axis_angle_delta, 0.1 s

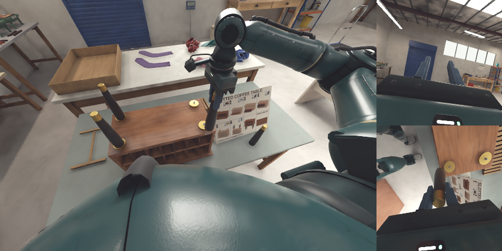R 395 -205 449, -1 -1 -100, 100 -2 -1, 28. L 521 260 782, 89 -9 46, -10 -100 0, 42. Base. Head -17 52. Camera 101 -22 747, 59 -18 -79, -29 -96 0

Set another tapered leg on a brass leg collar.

right position: 0.9 0.0 -0.1; gripper: 0.0
left position: 0.0 0.0 0.0
base: 0.0 0.0 0.0
head: -0.1 0.0
